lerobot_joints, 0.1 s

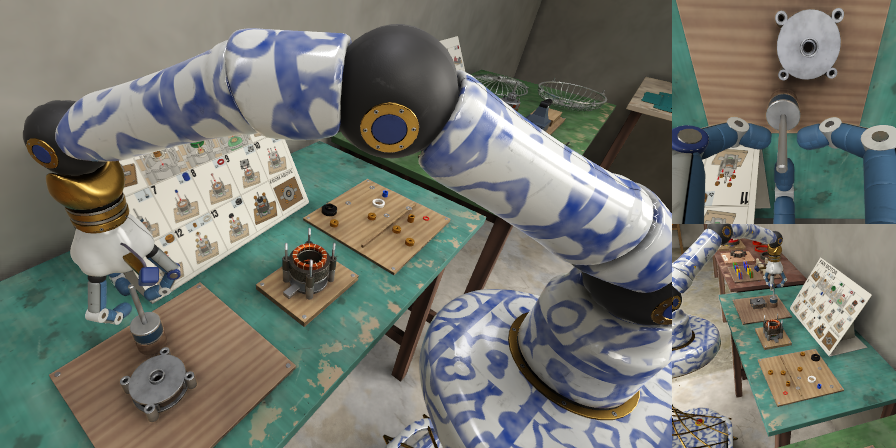R joints -51 55 -15 58 13 68 -33, 498 421 104, 0 -1 -100, 34 94 -1, 26, tips 0 -21 133, 18 10 132, -18 11 133. Torso joints 511. Base. Camera 65 449 542, 58 -54 -62, -63 -77 8
{"j1.pos": -51.1, "j2.pos": 55.3, "j3.pos": -14.8, "j4.pos": 58.4, "j5.pos": 12.9, "j6.pos": 67.9, "j7.pos": -32.8, "grip.pos": 18, "thumb_x.pos": 0.0, "thumb_y.pos": -20.8, "thumb_z.pos": 133.0, "index_x.pos": 18.2, "index_y.pos": 10.5, "index_z.pos": 132.5, "middle_x.pos": -17.9, "middle_y.pos": 10.8, "middle_z.pos": 132.6, "t1.pos": 511.3, "forward.pos": 0.0, "left.pos": 0.0, "turn_left.pos": 0.0}

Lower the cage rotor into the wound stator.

{"j1.pos": -51.8, "j2.pos": 56.9, "j3.pos": -16.5, "j4.pos": 59.7, "j5.pos": 15.2, "j6.pos": 65.2, "j7.pos": -34.2, "grip.pos": 18, "thumb_x.pos": 0.0, "thumb_y.pos": -20.7, "thumb_z.pos": 133.0, "index_x.pos": 17.8, "index_y.pos": 10.8, "index_z.pos": 132.7, "middle_x.pos": -17.7, "middle_y.pos": 10.8, "middle_z.pos": 132.8, "t1.pos": 511.0, "forward.pos": -0.1, "left.pos": 0.0, "turn_left.pos": 0.0}
